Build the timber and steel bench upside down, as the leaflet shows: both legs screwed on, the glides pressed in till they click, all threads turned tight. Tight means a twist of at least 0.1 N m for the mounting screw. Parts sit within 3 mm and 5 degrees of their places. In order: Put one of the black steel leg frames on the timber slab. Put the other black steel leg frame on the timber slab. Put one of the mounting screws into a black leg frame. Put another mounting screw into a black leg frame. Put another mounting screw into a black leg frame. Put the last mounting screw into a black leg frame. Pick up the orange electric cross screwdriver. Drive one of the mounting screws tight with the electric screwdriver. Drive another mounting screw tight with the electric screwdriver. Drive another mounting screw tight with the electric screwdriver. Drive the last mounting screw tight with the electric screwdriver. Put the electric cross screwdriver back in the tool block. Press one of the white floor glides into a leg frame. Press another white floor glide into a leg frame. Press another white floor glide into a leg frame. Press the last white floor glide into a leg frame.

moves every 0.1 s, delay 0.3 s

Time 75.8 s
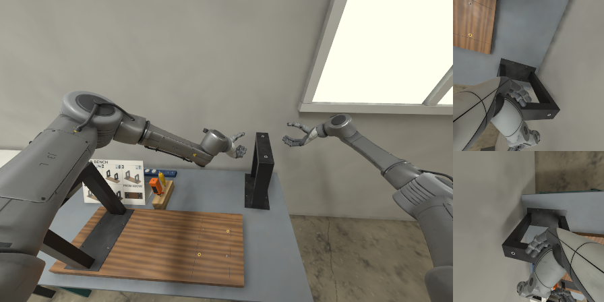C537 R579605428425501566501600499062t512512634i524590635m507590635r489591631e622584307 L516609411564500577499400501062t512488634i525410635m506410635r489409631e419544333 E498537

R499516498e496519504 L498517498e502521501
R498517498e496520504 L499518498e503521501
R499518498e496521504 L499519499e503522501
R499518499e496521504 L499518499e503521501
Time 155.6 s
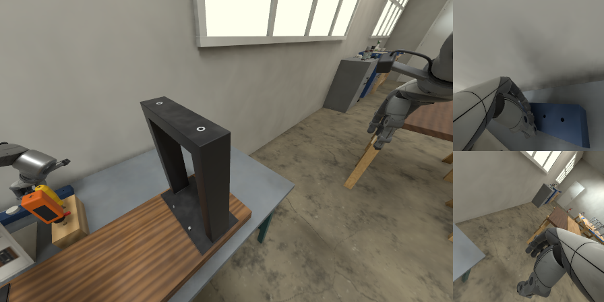C537 R590552333500600500560500580062t512512634i525590635m506590635r489591631e644524265 L298644352491598480599507488000t518461622i519438623m507453578r489457570e356551289 E498537

L500494499t500496499m500500497r500500497
L500493499t500496499m500500497r500500497
L501491499t500496499m500500497r500499497
L501488499
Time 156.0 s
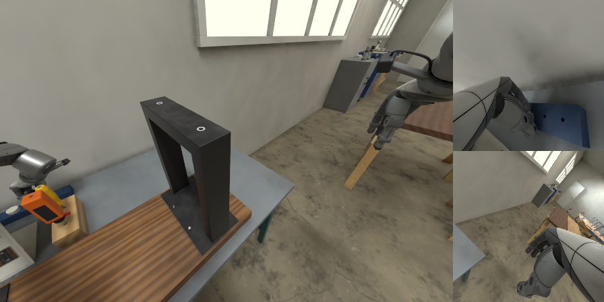C537 R590552333500600500560500580062t512512634i525590635m506590635r489591631e644524265 L298643352491598480599507488000t518461622i519438623m507453574r489457566e356551289 E498537

L501485499m500499497r500499498
L501485499
L500487499r500499499
L500491499
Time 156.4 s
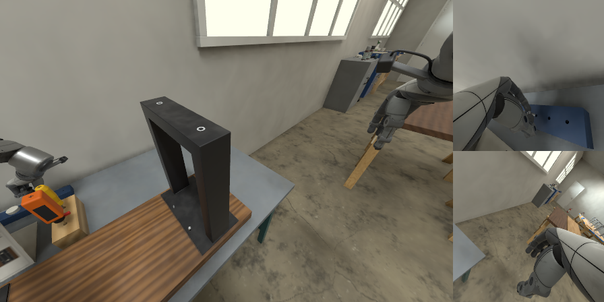C537 R590552333500600500560500580062t512512634i525590635m506590635r489591631e644524265 L298639352491598480599507488000t518461622i519439623m507452571r489456563e356548287 E498537

hold
hold
hold
L507497503500498500500
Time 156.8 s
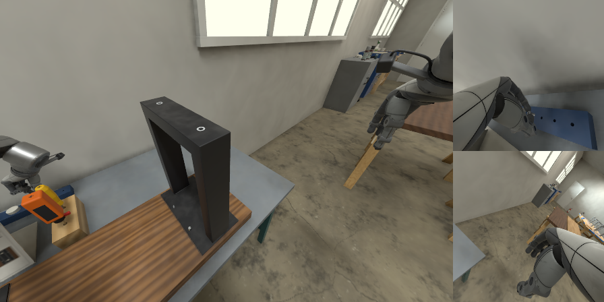C537 R590552333500600500560500580062t512512634i525590635m506590635r489591631e644524265 L298635352491598480599507488000t518461622i519439623m507452569r489455562e355546286 E498537

L513495507500495500500
L521493511500492500500
L527492511500490500500
L533494509500488500500
L536497503499488500500e512495516
